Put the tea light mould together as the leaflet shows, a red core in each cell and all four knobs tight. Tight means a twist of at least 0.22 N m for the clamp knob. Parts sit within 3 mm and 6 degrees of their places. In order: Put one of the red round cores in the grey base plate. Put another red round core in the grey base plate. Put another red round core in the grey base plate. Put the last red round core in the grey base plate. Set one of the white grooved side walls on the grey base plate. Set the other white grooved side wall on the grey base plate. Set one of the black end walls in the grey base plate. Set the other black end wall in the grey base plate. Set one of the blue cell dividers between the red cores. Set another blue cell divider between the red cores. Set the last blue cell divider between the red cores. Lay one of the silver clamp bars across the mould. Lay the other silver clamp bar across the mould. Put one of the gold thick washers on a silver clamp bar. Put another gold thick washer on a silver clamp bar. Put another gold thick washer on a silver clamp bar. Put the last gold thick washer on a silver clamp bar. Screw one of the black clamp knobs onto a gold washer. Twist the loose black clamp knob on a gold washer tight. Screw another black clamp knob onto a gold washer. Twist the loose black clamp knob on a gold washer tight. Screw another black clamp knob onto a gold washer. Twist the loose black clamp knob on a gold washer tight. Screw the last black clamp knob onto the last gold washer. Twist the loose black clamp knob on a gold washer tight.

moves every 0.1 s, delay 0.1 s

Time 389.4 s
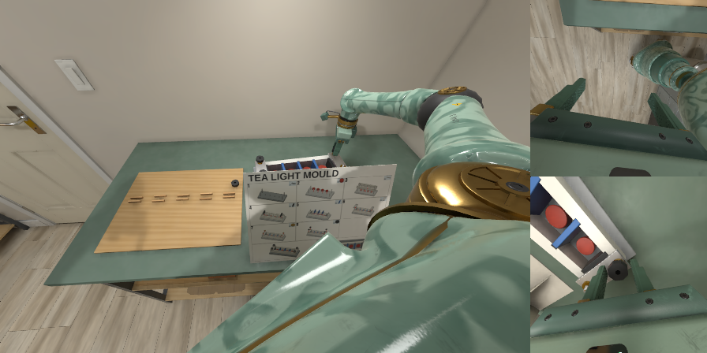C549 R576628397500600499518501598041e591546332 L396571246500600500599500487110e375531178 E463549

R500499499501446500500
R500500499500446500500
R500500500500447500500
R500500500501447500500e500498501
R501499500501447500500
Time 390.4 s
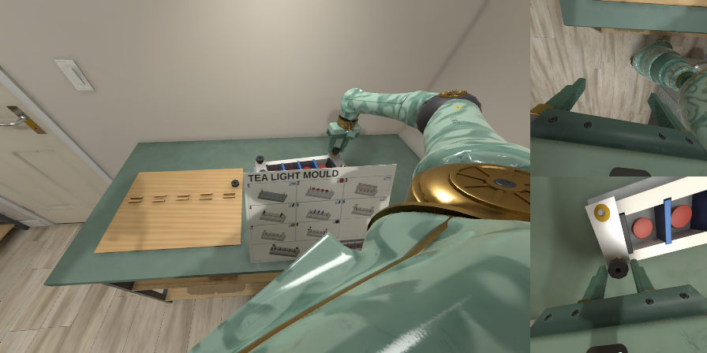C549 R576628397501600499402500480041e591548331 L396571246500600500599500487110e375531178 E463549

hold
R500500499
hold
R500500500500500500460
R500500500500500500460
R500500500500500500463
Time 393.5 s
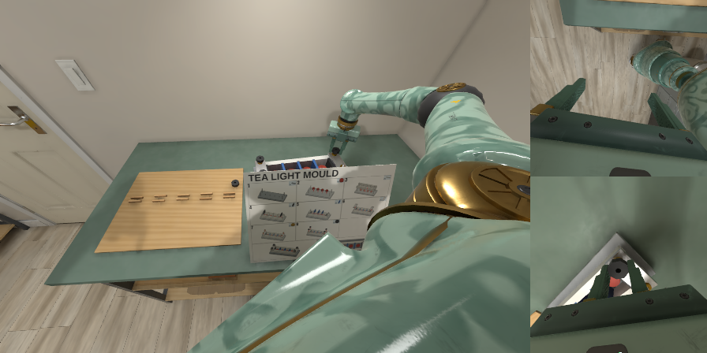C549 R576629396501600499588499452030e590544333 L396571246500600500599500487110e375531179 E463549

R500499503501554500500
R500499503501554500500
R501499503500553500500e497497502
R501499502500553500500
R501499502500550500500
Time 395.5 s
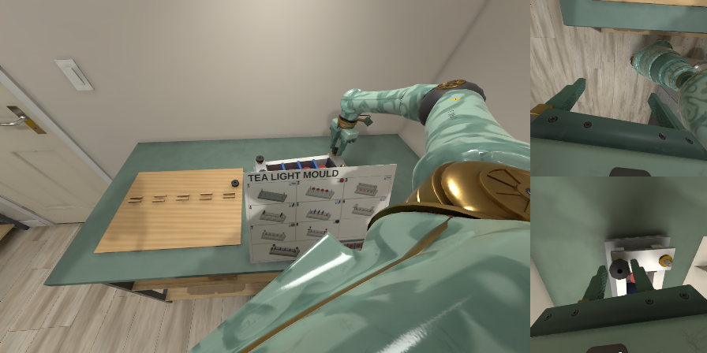C549 R576628397500600500540500408041e590543332 L396571246500600500599500487110e375531178 E463549

R500500500500447500500
R500499499500446500500
R500499499501446500500
R500500500501447500500
R500500500500447500500
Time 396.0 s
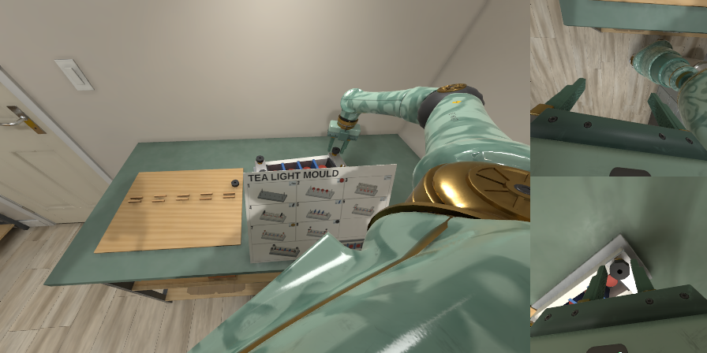C549 R576628397500600500598500482041e591545332 L396571246500600500599500487110e375531178 E463549

R500500500500447500500e499499500
R500500500501447500500
R500499500501447500500
R501499499500447499500
R501499499500447499500
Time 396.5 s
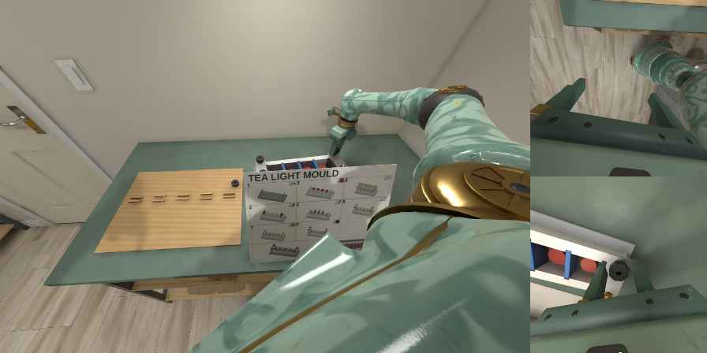C549 R576628397500600500570500572041e591546332 L396571246500600500599500487110e375531178 E463549

R500500500500447500500
R500500500500447500500
R500500500501446500500
R500499500501446500500e500497501
R500499499500447500500
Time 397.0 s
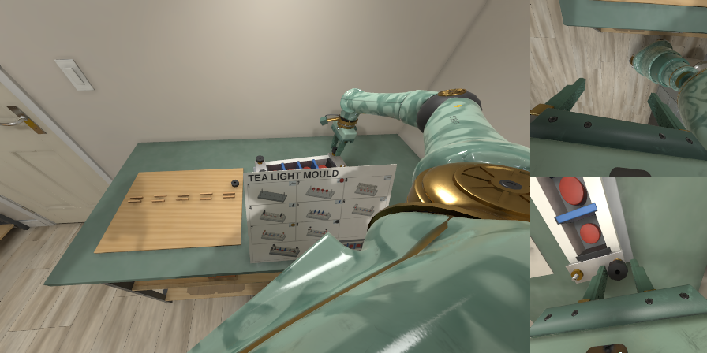C549 R576628397501600499479501598041e591547331 L396571246500600500599500487110e375531178 E463549

R500499500500447500500
R501500500500447500500
R500500500501447500500
R500500499501447500500
R500500499500447500500
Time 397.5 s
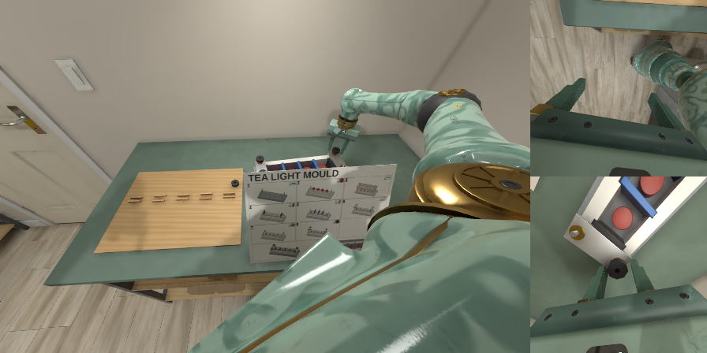C549 R576628397501600499407501537041e591547331 L396571246500600500599500487110e375531178 E463549

R500500500500447500500
R500501500500458500500
R501500500500479500500
hold
hold
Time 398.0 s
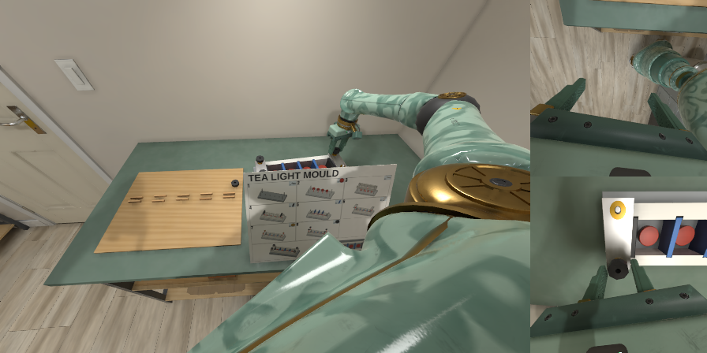C549 R576629397501600499408500462041e591548331 L396571246500600500599500487110e375531178 E463549

hold
R500500500501500500460
R500500500501500500460
R500500499500500500490
R500500499500500500490
R500500499500512500490
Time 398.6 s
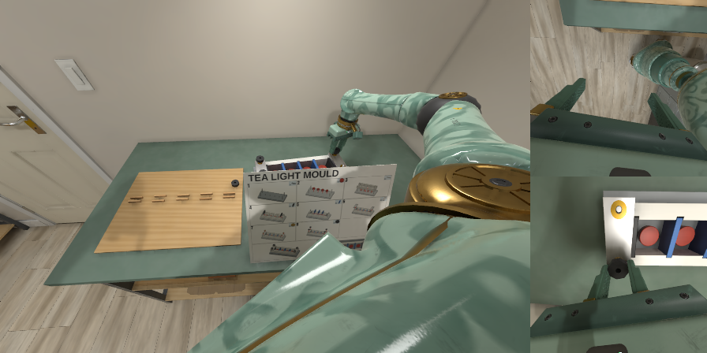C549 R576628397501600500408501461030e591548331 L396571246500600500599500487110e375531178 E463549

R500500499500533500500
R500500499500548500500e498495503
R500500499500553500500
R499499499500554500500
R499499499499554501500
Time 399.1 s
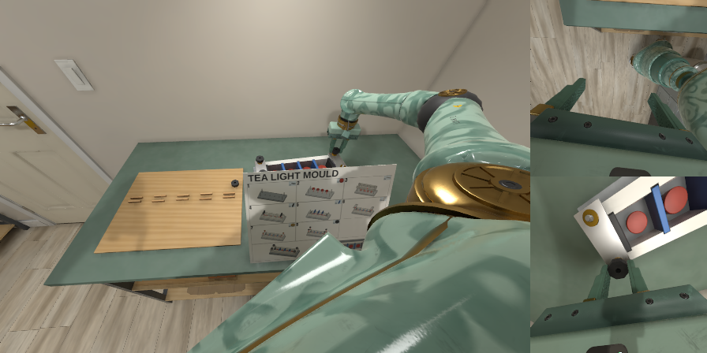C549 R576629397501600500402501520030e591547331 L396571246500600500599500487110e375531178 E463549

R499499499500554501500
R498499499500554500500
R498499500500553501500
R498499500500553501500
R497499500500554501500
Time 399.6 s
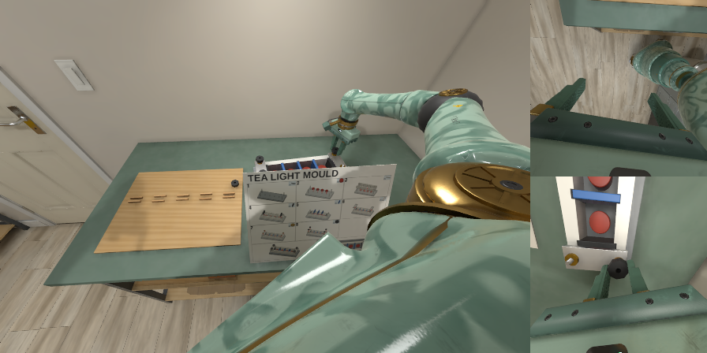C549 R576629397501600500463501593030e591547331 L396571246500600500599500487110e375531178 E463549

R497499501500554501500
R497499501500553501500e498497502
R497499502500553501500
R497499502500554501500
R497499502500554501500
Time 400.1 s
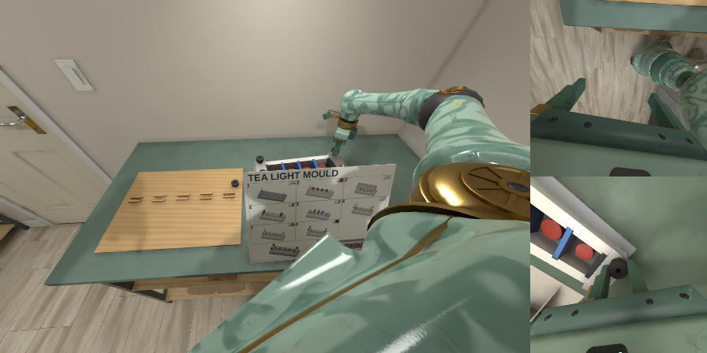C549 R576629397501600499556500583030e591546332 L396571246500600500599500487110e375531179 E463549

R498499503500554501500
R498499503500554501500
R498499503501554501500e498496503
R498499504501554501500
R499499504501553501500
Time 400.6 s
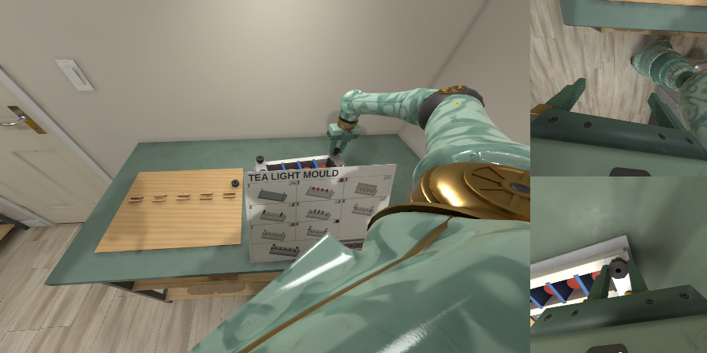C549 R576629396501600499600499499030e591545332 L396571246500600500599500487110e375531179 E463549

R499499504501554501500
R500499503501554500500
R500499503500554500500
R500499503500554500500
R501499503501554500500e498496502
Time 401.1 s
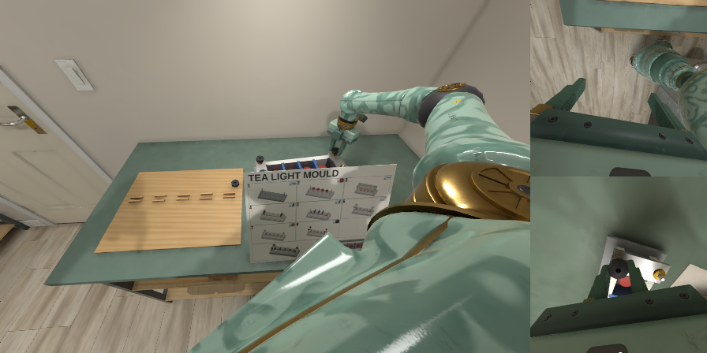C549 R576629396501600499555499416030e590544332 L396571246500600500599500487110e375531179 E463549

R501499502500553500500
R501499502500554500500
R501499502500542500500
R501499501500521500500
R501499501500506500500
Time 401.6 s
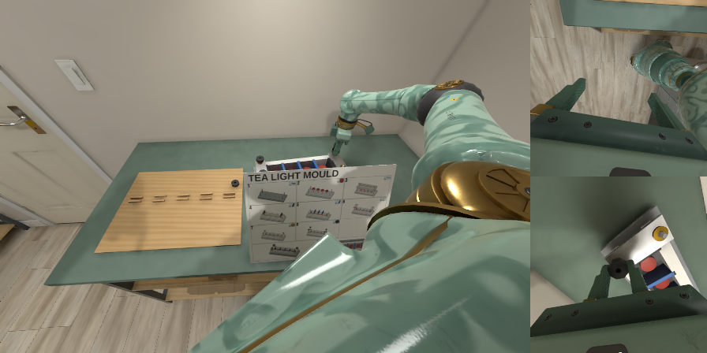C549 R576629397500600499467499406030e589543333 L396571246500600500599500487110e375531178 E463549

hold
hold
R501499501500500500511
hold
hold
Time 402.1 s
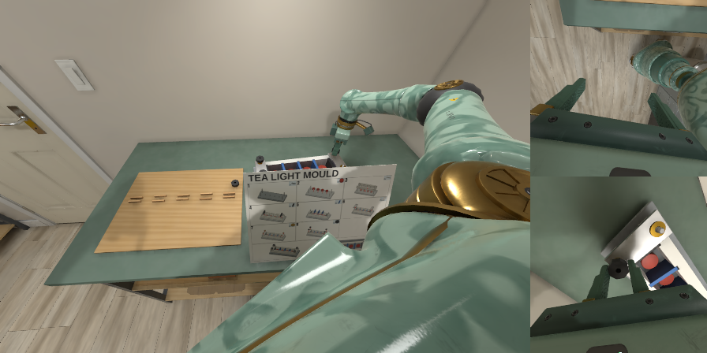C549 R576629397500600499462500408041e589543333 L396571246500600500599500487110e375531178 E463549

hold
R500499499500488500500
R500499499500468500500
R501500499501453500500
R501500500501447500500
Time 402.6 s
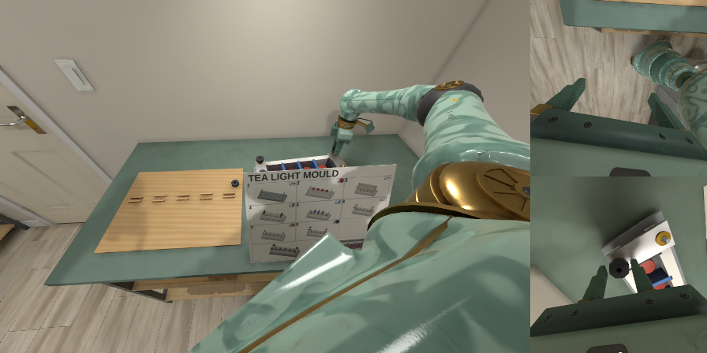C549 R576629397500600499492499400041e589544333 L396571246500600500599500487110e375531178 E463549

R500499500500446500500e499499501
R499499500500447500500
R500499500500447500500
R501500499500447500500
R501500500500447500500
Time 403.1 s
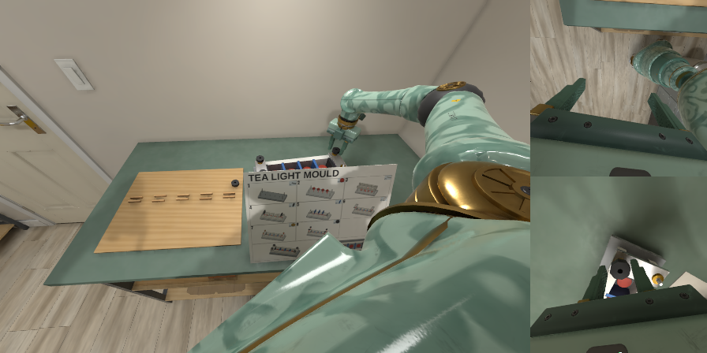C549 R576628397500600499578499438041e590544332 L396571246500600500599500487110e375531178 E463549

R500500500501447500500
R499500500501447500500
R500499499500447500500
R500499499500447500500e499499501
R500500500500447500500
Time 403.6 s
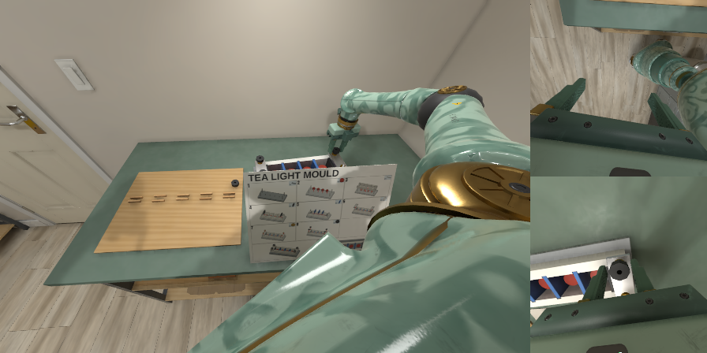C549 R576628397500600499595500530041e591546332 L396571246500600500599500487110e375531178 E463549

R500500500501446500500
R501500500501446499500
R501499500501447500500
R500499500500447500500
R500499500500447500500
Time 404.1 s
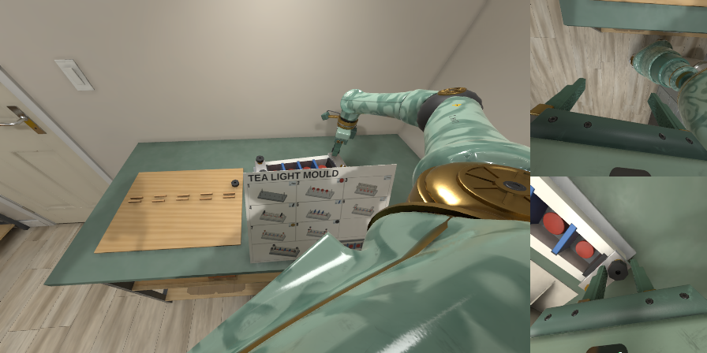C549 R576629397500600500528500596041e591546332 L396571246500600500599500487110e375531178 E463549

R500500499500447500500
R500500499501447500500e501498500
R500500500501447500500
R500499500501447500500
R500500499500446499500
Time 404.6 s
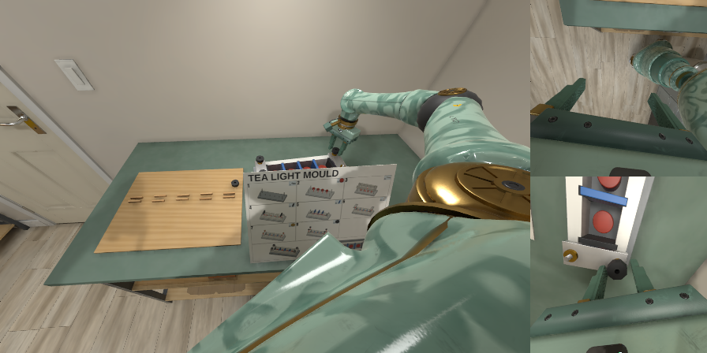C549 R576628397500600500436500577041e591546331 L396571246500600500599500487110e375531178 E463549

R501499500500446500500
R500500500500447500500
R500500500501447500500
R500500500501447500500
R501500500500459500500
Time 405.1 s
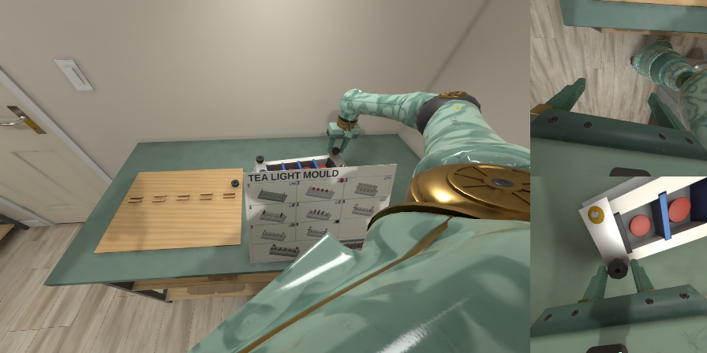C549 R576629397501600500401501488041e591548331 L396571246500600500599500487110e375531178 E463549

R500500499500479500500
hold
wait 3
R500500500500500500460
R500500500500500500460
R500500500500500500460
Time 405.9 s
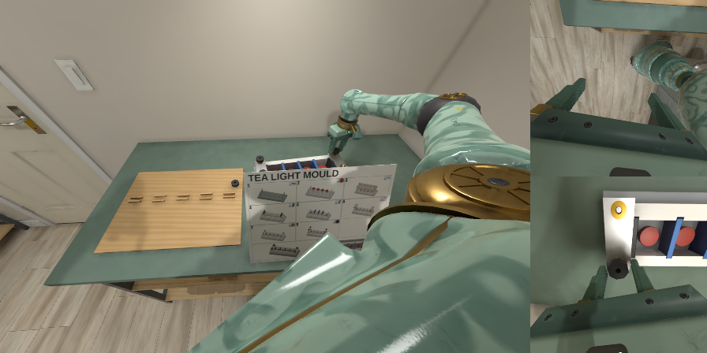C549 R576629397501600500408500461041e591548331 L396571246500600500599500487110e375531178 E463549

hold
hold
R500499499500500500490
R500499500500504500490
R500499500500522500490e499496501
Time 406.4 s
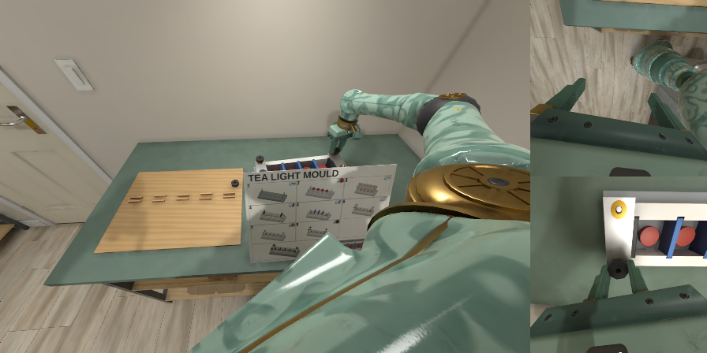C549 R576629397501600500408500462030e591548331 L396571246500600500599500487110e375531178 E463549

R500499500500542500500
R500499499500551500500
R500499499500553500500
R499499499500553500500
R499499499500553501500
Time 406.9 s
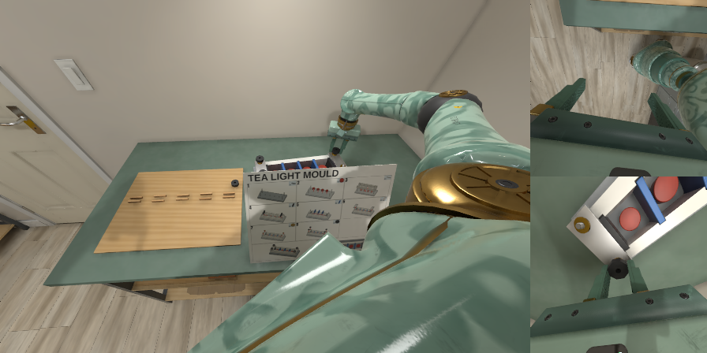C549 R576629397501600500408501539030e591547331 L396571246500600500599500487110e375531178 E463549

R498499500500554501500
R498499500500554501500e498496502
R498499500500553501500
R498499500500553501500
R497499501500553501500
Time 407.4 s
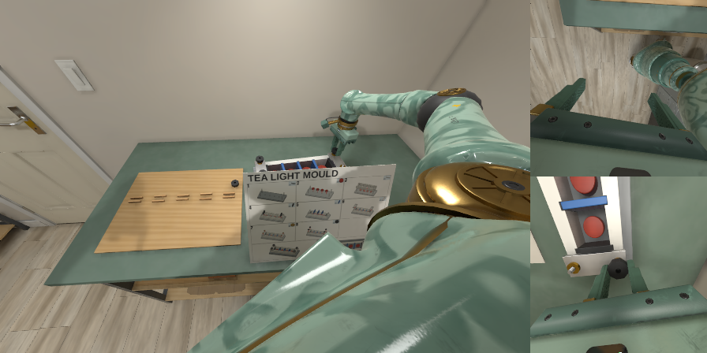C549 R576629397501600500481500598030e591547332 L396571246500600500599500487110e375531178 E463549

R497499501500553501500
R497499501500554501500
R497499502500554501500
R497499502500553501500e498496501
R498499503500553501500
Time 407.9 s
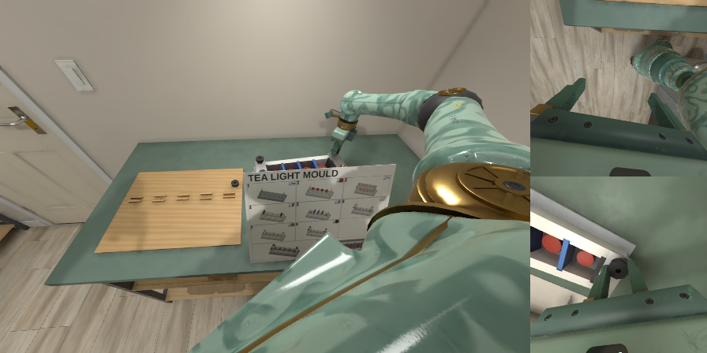C549 R576629397501600499572500570030e591546332 L396571246500600500599500487110e375531179 E463549

R498499503500553501500
R498499503500554501500
R498499503501554501500
R499499503501553501500
R499499503501553501500
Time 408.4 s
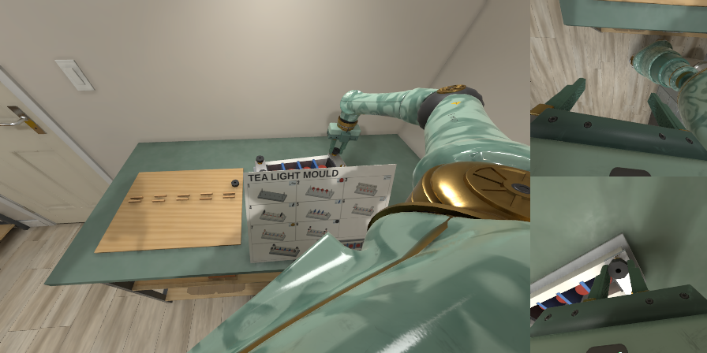C549 R576629396501600499598499479030e590545332 L396571246500600500599500487110e375531179 E463549

R499499503501554500500e498497502
R500499503500554500500
R500499503500553500500
R500499503501553500500
R501499502500554500500e498497502
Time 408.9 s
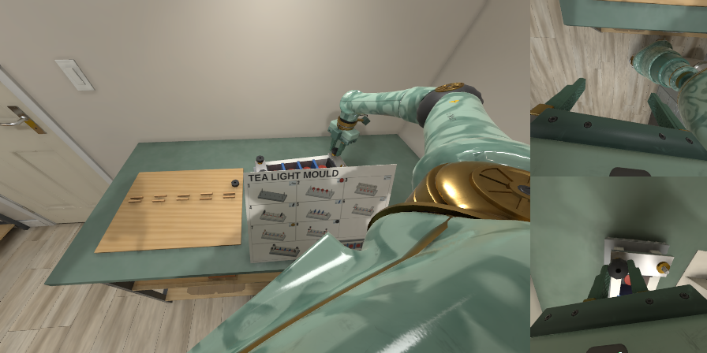C549 R576629397501600499538499407030e590544333 L396571246500600500599500487110e375531179 E463549

R501499502500554500500
R501499502500550500500
R501498501500531500500
R501498501500512500500
hold
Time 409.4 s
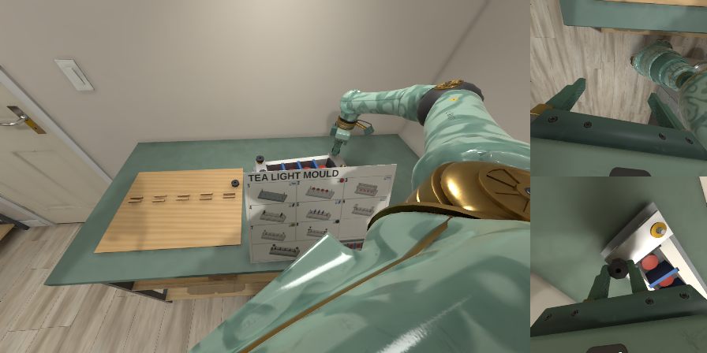C549 R576629397500600499463500407030e589543333 L396571246500600500599500487110e375531178 E463549

hold
R501498501500499500511
hold
hold
hold
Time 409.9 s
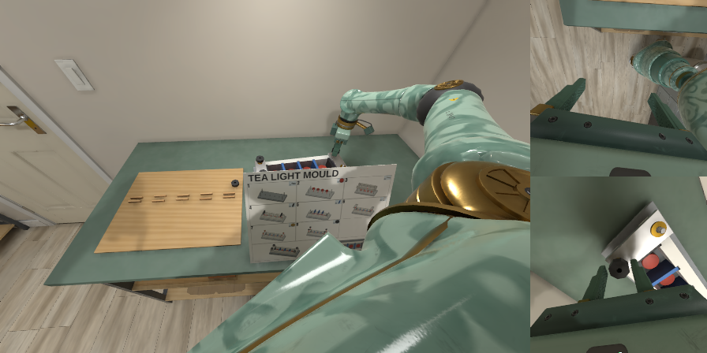C549 R576629397501600499462500408041e589543333 L396571246500600500599500487110e375531178 E463549

R500500499500496500500
R500500499500478500500
R500500500500459500500
R501500500501449500500e500499501
R500500499501447500500
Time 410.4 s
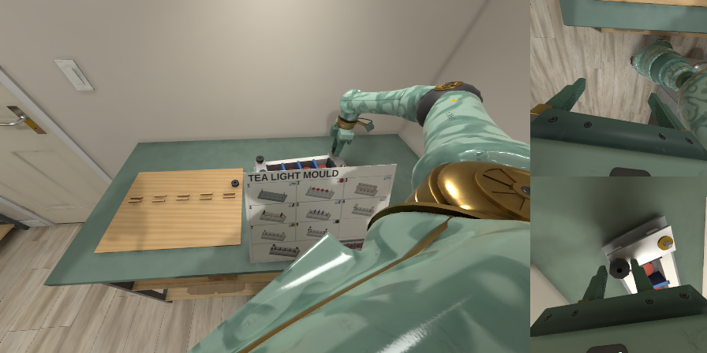C549 R576629397501600499501499400041e589544333 L396571246500600500599500487110e375531178 E463549

R500499499500447500500
R501499499500447500500
R500499500500447500500
R500500500500446500500
R500500500500446500500
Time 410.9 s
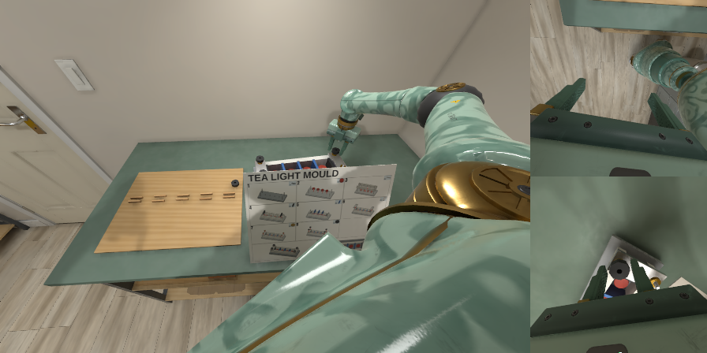C549 R576629397500600499584499445041e590544332 L396571246500600500599500487110e375531178 E463549

R500500500501447500500
R500499500501447500500
R500499500500447500500e499498500
R500500499500447500500
R500499500500447500500
